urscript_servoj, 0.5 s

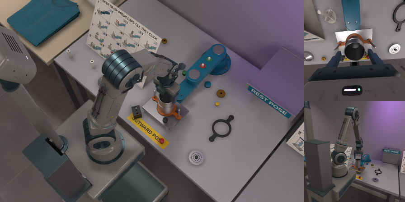R joints 34 15 30 134 -14 34 7, 404 -40 180, 0 0 -100, 0 -100 0, 84. Torso joints 563. Base. Camera -160 -522 1555, 32 33 -89, 68 -73 -3
servoj([0.5983, 0.2598, 0.5323, 2.3353, -0.2362, 0.5919, 0.1153])
rq_move(61)
set_torso([0.563])
set_base([0.000, 0.000, 0.0000])

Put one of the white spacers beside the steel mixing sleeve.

servoj([0.4814, 0.1891, 0.6000, 2.3391, -0.1710, 0.6585, 0.2465])
rq_move(154)
